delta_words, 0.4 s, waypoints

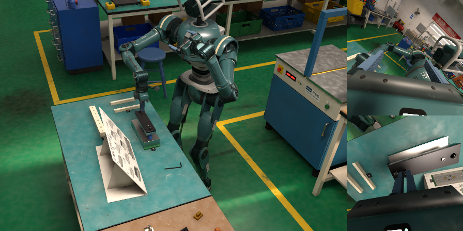R -137 1211 1732, 0 100 -1, 32 -1 -95, 9. L 59 759 1685, -56 11 82, 72 -41 55, 110. Base. Camera 1367, 2 59 81, 100 -4 0

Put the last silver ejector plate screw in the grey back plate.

R down 8 tipaway 0 close 9 L right 0 B500500500
